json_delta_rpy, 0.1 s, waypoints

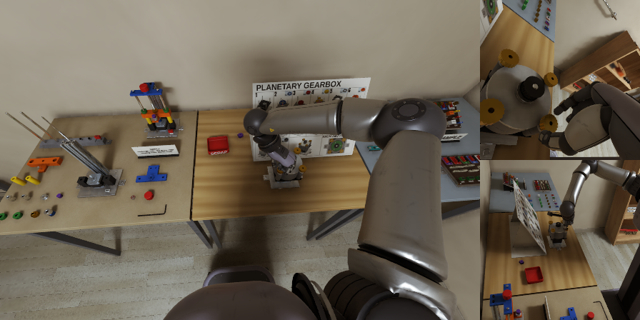R 435 -163 133, 1 0 -100, -51 -86 -1, 16, tips 13 19 104, 13 60 105, 6 36 62, -8 34 55. Base. Camera 122 -6 668, 55 -4 -83, -7 -100 0

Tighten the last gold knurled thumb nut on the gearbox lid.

{"arm": {"position": {"x": -0.8, "y": -0.3, "z": 0.4}, "rotation": {"roll": -0.2, "pitch": 0.3, "yaw": 63.2}, "grip": 0.21, "thumb": {"thumb_x": 0.2, "thumb_y": 0.5, "thumb_z": 0.0}, "index": {"index_x": 0.4, "index_y": 0.0, "index_z": 0.0}, "middle": {"middle_x": 0.0, "middle_y": 0.1, "middle_z": 0.0}, "ring": {"ring_x": 0.0, "ring_y": 0.0, "ring_z": 0.2}}}
